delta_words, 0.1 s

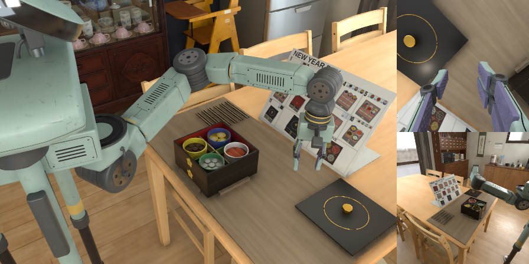R 283 662 728, -1 100 0, -98 -1 22, 46. Base. Camera 1523, -2 60 80, 100 3 0

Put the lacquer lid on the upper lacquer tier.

R right 55 down 3 near 31 tipright 1 B500500500
